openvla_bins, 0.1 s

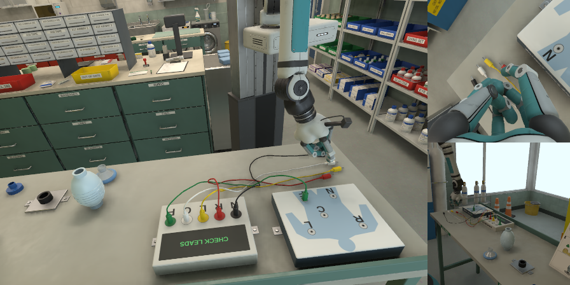R 343 39 720, 54 74 40, -84 42 36, 23, tips 0 32 90, 20 -7 147, -3 -11 125, 8 -14 107, -19 -6 147. Base. Camera 1381, -10 -83 -54

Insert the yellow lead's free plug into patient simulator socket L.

133 130 135 127 136 117 47 128 128 128 128 128 128 128 128 128 128 128 128 128 128 128 128 128 128
